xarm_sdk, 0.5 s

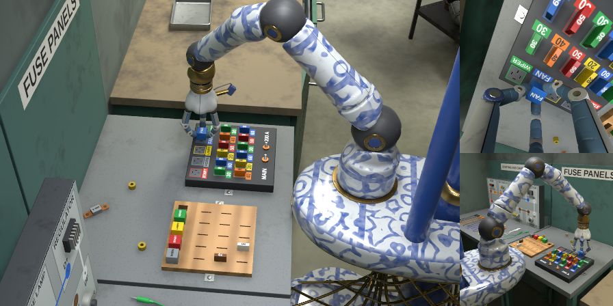R 510 -153 62, 1 0 -100, -12 99 0, 25, tips 0 -19 145, 19 10 146, -19 10 146. Base. Camera 181 1155 1212, 14 -72 -68, -98 -20 1
arm.set_servo_cartesian([509.9, -153.3, 61.8, -179.9, 0.6, -172.9])
arm.set_gripper_position(149)
arm.move_thumb(0.0, -18.6, 145.3)
arm.move_index(18.5, 9.7, 145.9)
arm.move_middle(-19.3, 10.0, 145.9)
base.move(0.0, 0.0, 0.0)

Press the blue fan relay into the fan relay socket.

arm.set_servo_cartesian([509.4, -155.4, 44.6, -179.9, 0.6, -172.9])
arm.set_gripper_position(29)
arm.move_thumb(0.0, 7.1, 130.5)
arm.move_index(-17.7, -9.3, 117.8)
arm.move_middle(16.9, -8.0, 118.8)
base.move(0.0, 0.1, 0.0)
